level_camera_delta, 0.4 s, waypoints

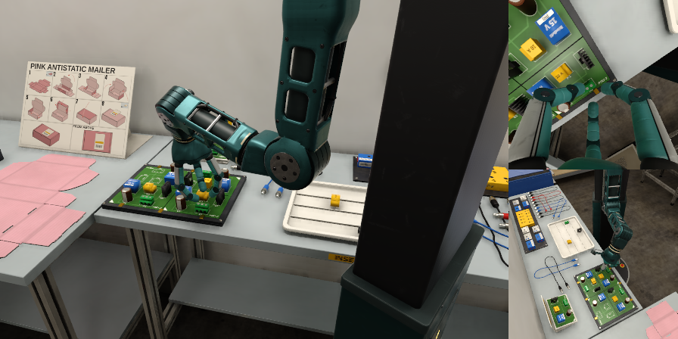R -126 461 720, 17 98 -4, 20 -7 -98, 30, tips 0 -24 152, 20 12 152, -20 12 152. Base. Camera 534, 0 49 87, 100 1 0

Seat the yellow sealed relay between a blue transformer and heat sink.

R498497513507565514503t500498500i502501500m500500500 B500500500
